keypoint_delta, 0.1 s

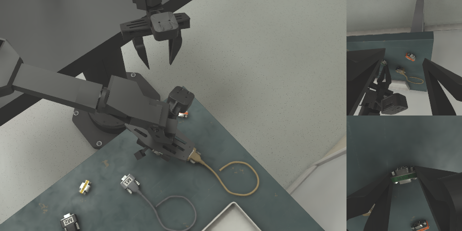R -9 689 201, 0 100 0, -86 0 51, 30. L -11 606 391, 11 87 -49, 96 4 28, 52. Camera 1501, 3 92 39, 100 -4 0

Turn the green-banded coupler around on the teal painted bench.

R499499501493501501503500500 L500500500500500500500500500
